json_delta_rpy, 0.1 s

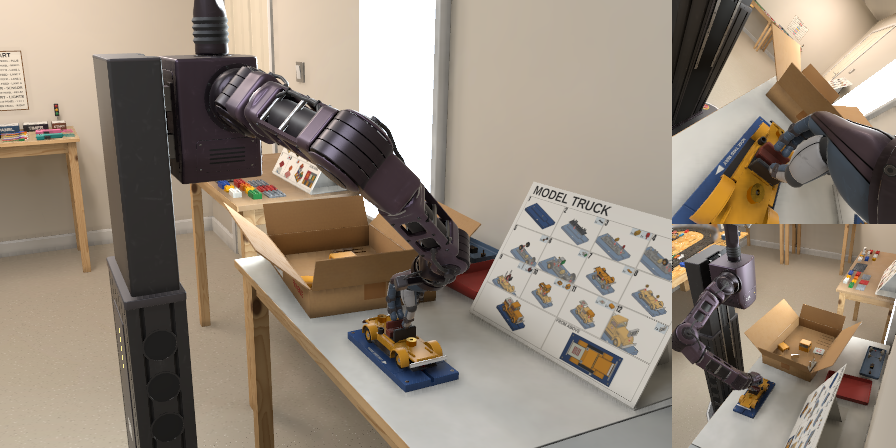R 283 -304 80, 1 15 -99, 1 99 15, 16, tips 13 26 104, 20 54 105, 5 54 105, -8 34 55, -18 33 50. Base. Camera -273 -1261 575, 39 88 -28, 91 -41 -1

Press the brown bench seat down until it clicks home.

{"arm": {"position": {"x": 0.7, "y": 0.1, "z": 3.8}, "grip": 0.01, "thumb": {"thumb_x": 0.0, "thumb_y": 2.0, "thumb_z": -1.0}, "index": {"index_x": 0.0, "index_y": -1.0, "index_z": -0.5}, "middle": {"middle_x": 0.0, "middle_y": -1.0, "middle_z": -0.5}}}
